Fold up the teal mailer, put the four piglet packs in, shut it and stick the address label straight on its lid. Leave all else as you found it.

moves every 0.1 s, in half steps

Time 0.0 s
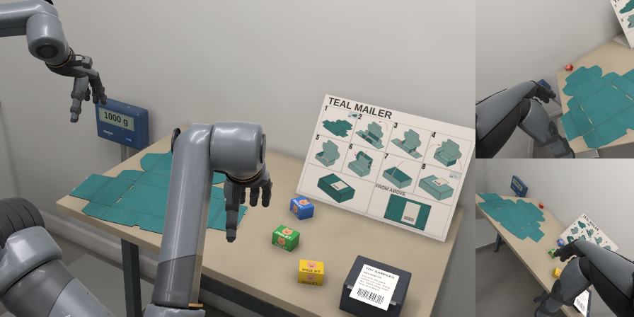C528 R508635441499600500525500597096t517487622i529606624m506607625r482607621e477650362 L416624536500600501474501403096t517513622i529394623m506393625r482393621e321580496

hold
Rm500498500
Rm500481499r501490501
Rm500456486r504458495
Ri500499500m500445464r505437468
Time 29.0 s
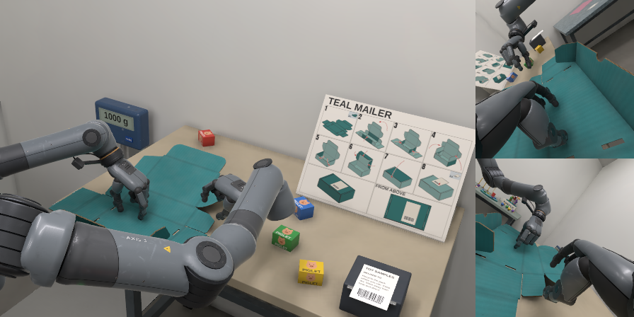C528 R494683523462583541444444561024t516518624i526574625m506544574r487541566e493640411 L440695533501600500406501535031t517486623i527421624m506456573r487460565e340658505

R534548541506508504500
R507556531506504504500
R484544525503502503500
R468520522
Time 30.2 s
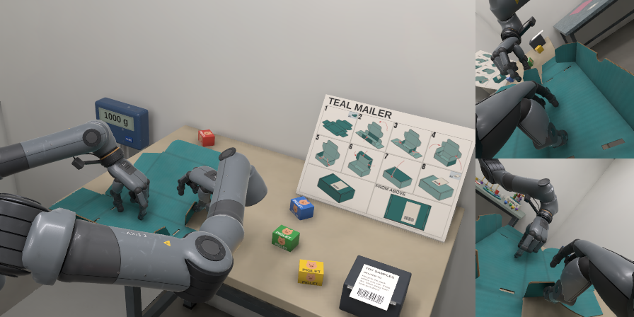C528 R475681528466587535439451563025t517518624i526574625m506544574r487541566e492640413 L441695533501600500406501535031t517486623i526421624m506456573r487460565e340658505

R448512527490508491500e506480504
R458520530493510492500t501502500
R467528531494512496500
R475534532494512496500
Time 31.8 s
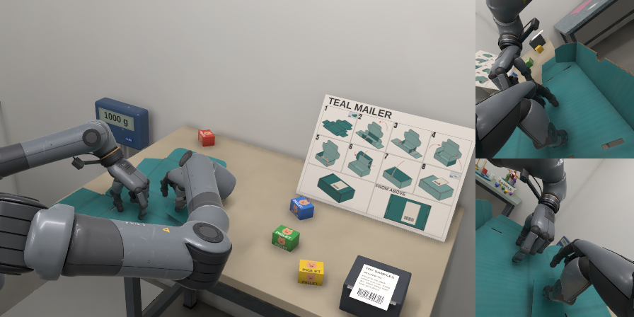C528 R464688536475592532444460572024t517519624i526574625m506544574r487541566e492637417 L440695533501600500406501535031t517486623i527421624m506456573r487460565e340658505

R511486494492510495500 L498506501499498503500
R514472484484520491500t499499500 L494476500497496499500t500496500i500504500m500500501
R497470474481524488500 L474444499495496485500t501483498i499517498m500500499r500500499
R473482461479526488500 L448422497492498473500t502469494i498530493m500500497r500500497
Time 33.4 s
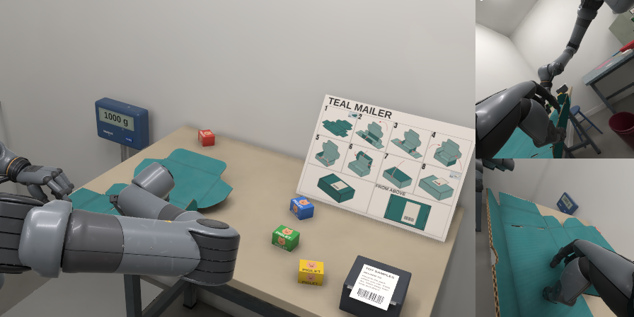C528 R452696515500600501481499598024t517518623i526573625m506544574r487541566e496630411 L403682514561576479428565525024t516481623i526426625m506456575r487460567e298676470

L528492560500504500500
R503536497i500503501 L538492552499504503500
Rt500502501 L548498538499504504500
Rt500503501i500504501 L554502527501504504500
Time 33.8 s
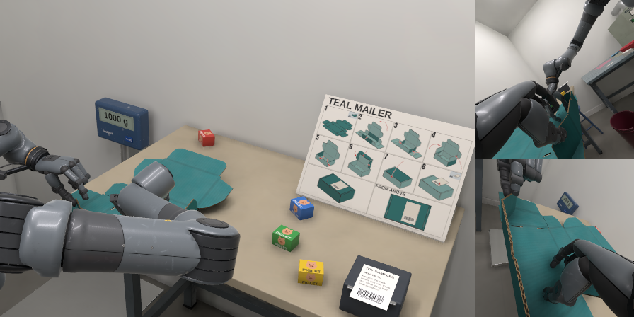C528 R452696516500600500481500598025t517517623i526572624m506544574r487541566e496630411 L410680524560577477428564528025t517482623i526426625m506456575r487460567e307674481

L559508515505506507500
Ri500505501 L560512502504506511500
Rt500503500 L557516488506504517500
Ri500506501 L549518478510502522500
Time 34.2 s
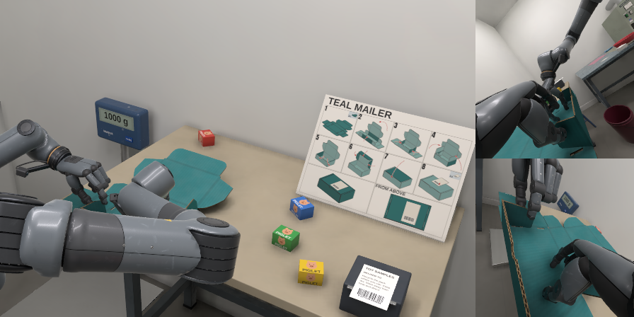C528 R452696515500600500481500598024t517517624i526572625m506544574r487541566e496630411 L422682523552582477424557533025t517482623i526426625m506456575r487460567e315672488

Rt500504500 L540516471510502522500
L529516468509502520500
Ri500507501 L522516467509502518500t500498501
L518516468506502517500
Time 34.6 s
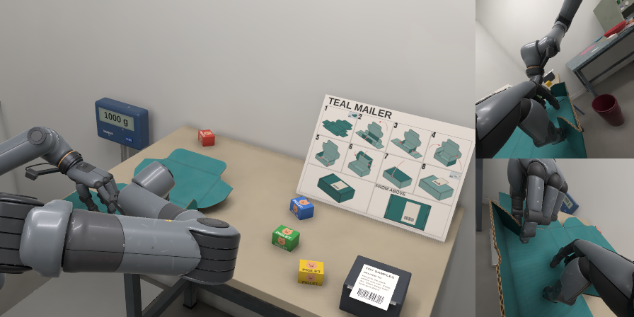C528 R452696515500600500481500598024t517518624i526572625m506544574r487541566e496630411 L428686515537592483417540538024t516482624i526426625m506456575r487460567e317671491

L512510481503502509500t501498500
R503536497i501507501 L506502498t501499500
Ri501508501 L495492521496500495500
Rt500504499 L484480540495500491500t501500500
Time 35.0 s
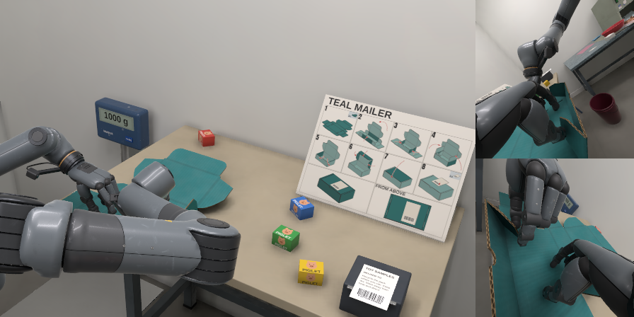C528 R452696515500600500481500598024t517518624i526573625m506544574r487541566e496630411 L428684515536592483417540539023t517481624i526426625m506456575r487460567e318670492

L476476545495500491500
L471474542495500491500
L464474543495498491500t500501500
R501536497497500499500i501509501 L463478545495496493500
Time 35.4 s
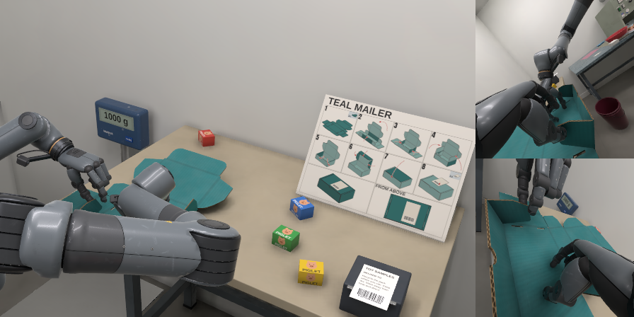C528 R452696515500600501481499598024t517518623i526573625m506544574r487541566e496630411 L421678523543588481420547537024t517481624i526426625m506456575r487460567e315669493

L469488562495488493500
Rt500505500 L476500581497482492500
Rt500504501 L479506590497480492500
R502536499 L482504585496480495500
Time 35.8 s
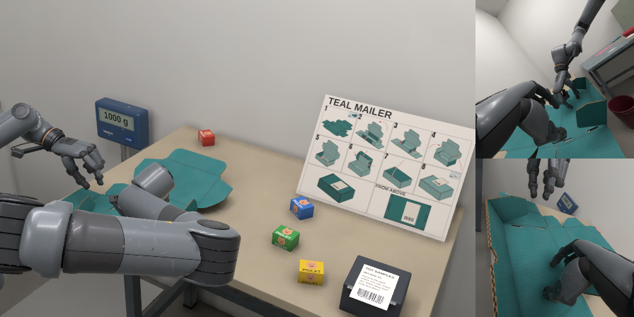C528 R452696515500600501481499598024t517519623i526574625m506544574r487541566e496630411 L415676537549586484419551527024t517481624i526426625m506456575r487460567e313668494

L490504555497488497500
Ri501508501 L499504522
hold
hold
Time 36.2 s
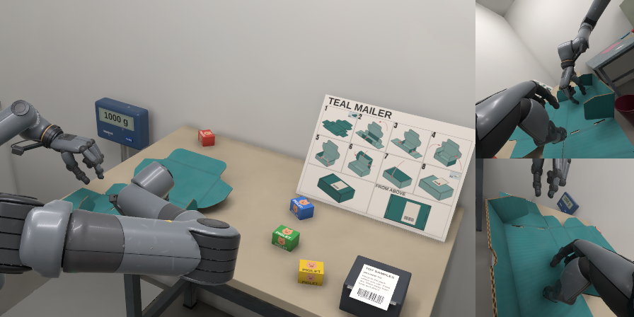C528 R452696515500600500480500598024t516519624i526575625m506544574r487541566e496630411 L414676544551585486418553522024t517482624i526426625m506456575r487460567e314667495

R506536498t501504500
hold
L505506507
L505508509
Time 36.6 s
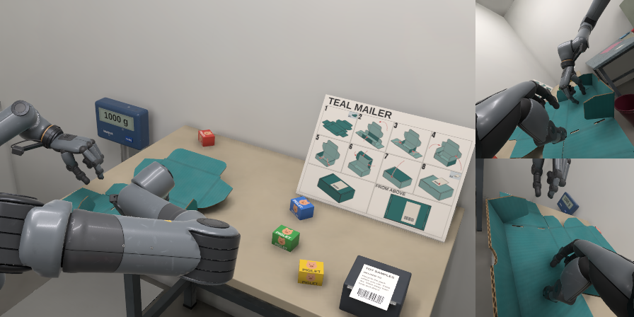C528 R452696515500600500480500598024t517519624i526575625m506544574r487541566e496630411 L414676544551585486418553522024t517482624i526426625m506456575r487460567e314667495

R504536499 L506510511
L503508509
Ri501507501
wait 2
L509512543499494498500
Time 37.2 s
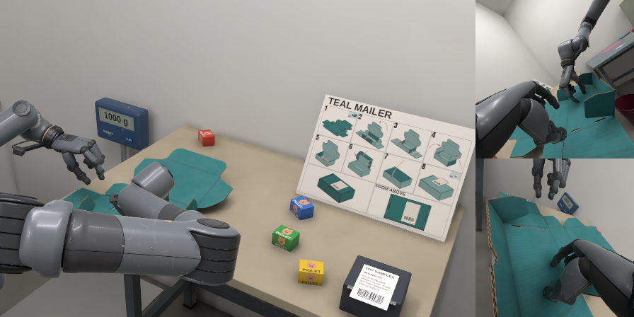C528 R452696515500600500480500598024t516519624i526575625m506544574r487541566e496630411 L414677544551585486418553522024t517482624i526426625m506456575r487460567e314667495

L516518581499490498500
Rt502503499 L522522596499488496500
Ri501506501 L522526592499488496500
L523536575501490496500
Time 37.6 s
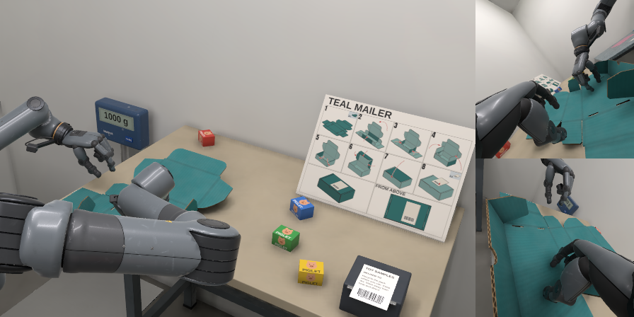C528 R452696515500600501480499598025t517518623i526574625m506544574r487541566e496630411 L418680562555583489418556515024t517482624i526426625m506456575r487460567e324663502

L522548554500494494500
L523556528499496492500
L528552507500498494500
Rt502504500 L533534492
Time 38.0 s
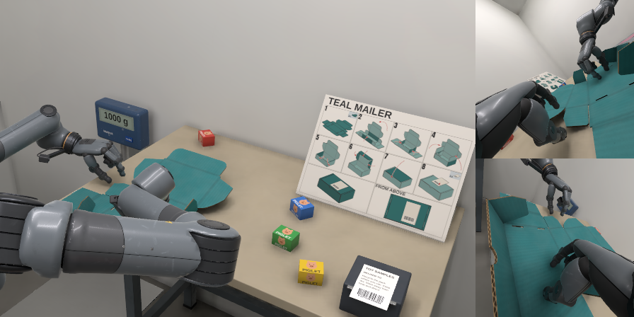C528 R452696515500600501480499598025t517518623i526574625m506544574r487541566e496630411 L423690568559580491421560513024t517482624i526426625m506456575r487460567e333661503

L536514483
L529494479499502503500
L522482477499504503500
Rt502505501 L515470476500506506500t501498499
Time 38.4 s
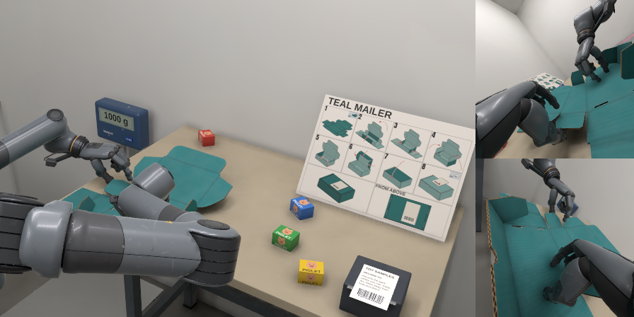C528 R452696515500600501480499598025t517518623i526574625m506544574r487541566e496630411 L428689563558581490421559514026t516483624i526426625m506456575r487460567e334663502

L513466472502508510500t501497499
L519468465502508512500
L529476462501504515500t501498500
L540488462502498516500
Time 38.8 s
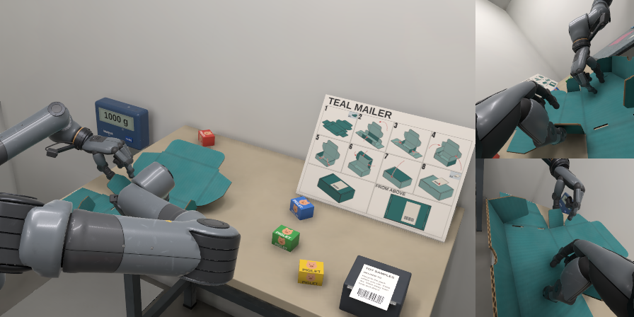C528 R452696515500600500480500598024t517519624i526574625m506544574r487541566e496630411 L432681555551586489417552519024t516482623i526426625m506456575r487460567e331663502

L547500466501494515500
L550514473502492512500
L546524481502490510500
L543532489501488508500
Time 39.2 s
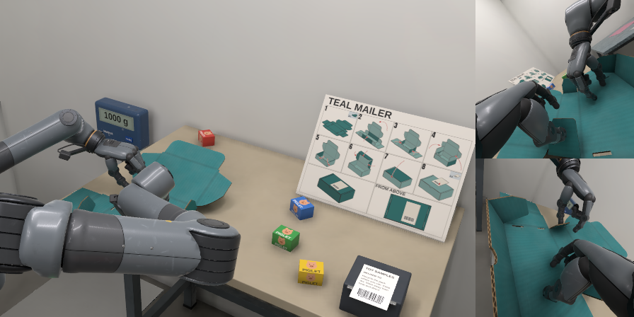C528 R452696515500600500480500598024t517519624i526574625m506544574r487541566e496630411 L441683548543590493411543515024t517481623i526426625m506456575r487460567e334664501

Rt502504499 L537534495500488506500
L522524501
L506510506
L494494513500506506500
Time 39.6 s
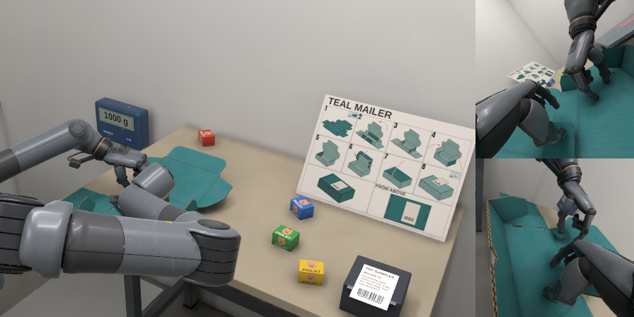C528 R452696515500600501480499598024t517518623i526574625m506544574r487541566e496630411 L446687547540591496409541510023t517481623i526426625m506456575r487460567e337665499

L486482520502516512500
L480482522505522513500
Ri500506500 L477490519507522514500
L476496517511522517500t500501500
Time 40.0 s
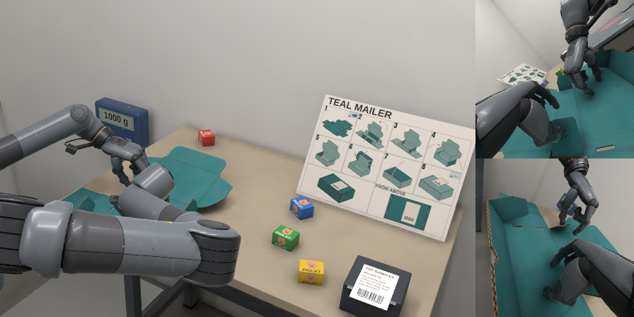C528 R452696515500600501480499598024t517518623i526575625m506544574r487541566e496630411 L441683549531595495408531524023t517480623i526426625m506456575r487460567e338658505

L478500514510520516500
Rt502504501 L487504511506512511500
Rt501504500i500499500 L496506508t500498500i500503500
Rt501508499i500493499m500500498r500500498 L500506506501502502500t499495500i499505500
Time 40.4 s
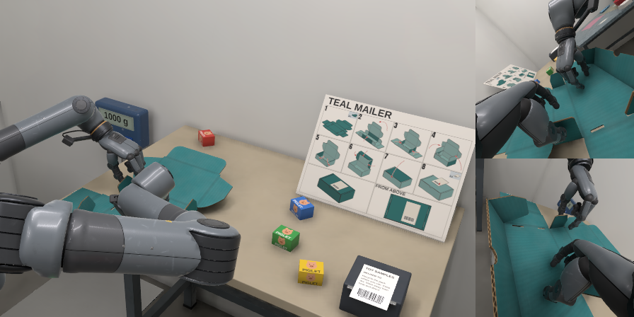C528 R452696515500600500480500598024t517519623i526575625m506544574r487541566e496630411 L437682551523597497409522535024t517481623i526426625m506456575r487460567e339655508

Rt501513498i499488498m500500497r500500497 L496508508501504502500i499505500
Rm500500497 L496508508503504501500t500496500i500505500
Rm500500497r500500497 L496508508503502501500t500496500i499506500
Rt502510499i500499500m500500497r500500497 L496508508503502501500i499506500
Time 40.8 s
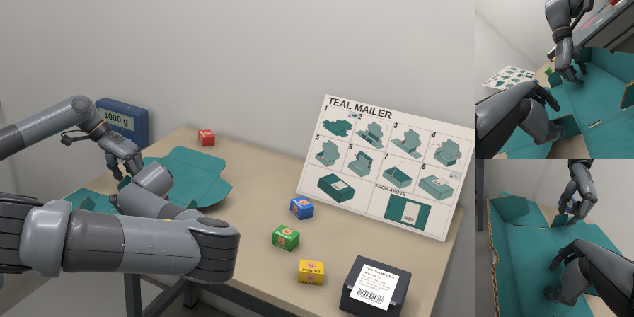C528 R452696515501600499480501598018t516520623i525564623m506544571r487541563e496630411 L436683551522598499410521537016t517476623i525432625m506456575r487460567e338654508

Rt501498501i501510502m500500504r500500504 L496508508503504501500t500496500i499506500
Ri501511502 L495508508503504503500t500496500i499506500
Rt501497501i501512502r500500504 L495508510503504503500t500496500i499506500
Ri501512502 L495508508t500496500i499506500
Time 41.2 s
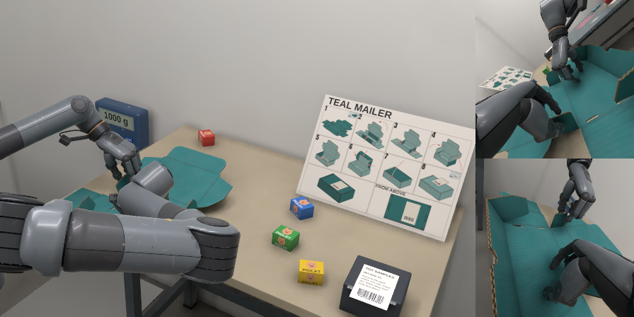C528 R452696515501600499480501598020t516519623i525567623m506544574r487541566e496630412 L434683552521598501410519540007t517472623i525440625m506456575r487460567e338654508

Rt502499501i501513502 L496508508503502501500t500496500i499506499
Ri501513502 L498506507t500496500i499507499
Ri501513502 Lt500495500
Rt502499501i501513502 Lt500495500i500503500
